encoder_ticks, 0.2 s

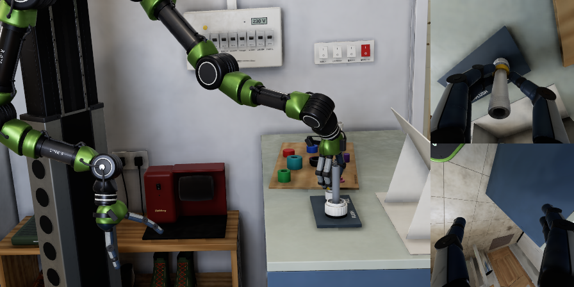R joints -25 -31 103 -17 -74 -21, 296 -146 834, 47 28 -83, 42 76 50, 126, tips 0 -75 146, 12 74 147, -12 74 147. L joints -2 38 42 -41 -78 -90, 687 269 948, 0 0 -100, 17 99 0, 20, tips 0 19 145, 12 -20 146, -12 -18 146. Torso joints 796. Base. Camera 1333 -1200 1500, -56 79 -26, 82 57 -5
1758,1694,3221,1853,1200,1807,126,0,-75,146,12,74,147,-12,74,147,2024,2484,2526,1586,1164,1030,20,0,19,145,12,-20,146,-12,-18,146,796,0,0,2048

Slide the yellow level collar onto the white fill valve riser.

1758,1694,3221,1853,1201,1807,126,0,-75,146,12,74,147,-12,74,147,2024,2490,2503,1583,1178,1042,5,0,11,142,12,-12,143,-12,-12,144,796,0,0,2048
